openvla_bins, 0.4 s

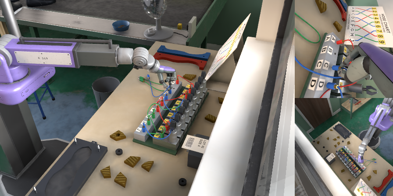R 108 -52 1491, 32 90 30, 74 -44 51, 0, tips 16 39 122, 17 56 121, 7 33 76, -8 29 69, -16 30 59. Base. Camera 962, -4 -79 -61

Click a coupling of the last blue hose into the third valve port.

129 131 132 128 128 128 0 128 128 128 128 128 128 128 128 125 128 128 127 128 129 127 128 128 128
